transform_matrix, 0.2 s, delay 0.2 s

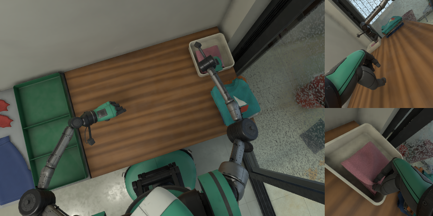R 594 -451 35, 5 18 -98, 16 -97 -17, 3, tips 14 26 126, 18 44 123, 7 45 64, -10 42 57, -22 41 53. L 498 61 94, 9 -40 -91, -5 91 -41, 21, tips 15 -21 125, 15 -72 125, 6 -43 75, -10 -40 66, -22 -39 60. Base. Camera 284 -84 1164, 16 -6 -99, -32 -95 0
right matrix: 0.986 0.159 0.047 0.594 0.148 -0.973 0.180 -0.451 0.074 -0.170 -0.983 0.035; gripper: 0.003; thumb: 0.014 0.026 0.126; index: 0.018 0.044 0.123; middle: 0.007 0.045 0.064; ring: -0.010 0.042 0.057; little: -0.022 0.041 0.053
left matrix: -0.995 -0.045 0.086 0.498 -0.076 0.913 -0.401 0.061 -0.060 -0.405 -0.912 0.094; gripper: 0.021; thumb: 0.015 -0.021 0.125; index: 0.015 -0.072 0.125; middle: 0.006 -0.043 0.075; ring: -0.010 -0.040 0.066; little: -0.022 -0.039 0.060
base: 0.000 0.000 0.000

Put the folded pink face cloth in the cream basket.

right matrix: 0.986 0.159 0.047 0.594 0.148 -0.972 0.180 -0.451 0.074 -0.170 -0.983 0.035; gripper: 0.006; thumb: 0.013 0.020 0.125; index: 0.018 0.041 0.122; middle: 0.007 0.045 0.065; little: -0.021 0.041 0.053
left gripper: 0.022; little: -0.021 -0.039 0.059
